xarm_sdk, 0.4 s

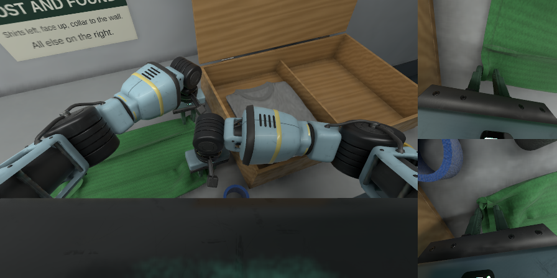R 379 9 17, -1 5 -100, -35 94 5, 26. L 587 75 15, -2 5 -100, -34 94 5, 24. Base. Head 0 57. Camera 136 0 580, 54 0 -84, 0 -100 0
right.set_servo_cartesian([378.8, 8.8, 16.7, 177.2, 0.7, -159.7])
right.set_gripper_position(204)
left.set_servo_cartesian([586.9, 75.4, 15.1, 177.1, 0.1, -160.3])
left.set_gripper_position(187)
base.move(0.0, 0.0, 0.0)
head.move(0.0, 57.2)

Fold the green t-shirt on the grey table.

right.set_servo_cartesian([377.0, 15.4, 15.5, 177.2, 0.7, -159.7])
right.set_gripper_position(98)
left.set_servo_cartesian([584.9, 82.2, 10.3, 177.1, 0.1, -160.0])
left.set_gripper_position(89)
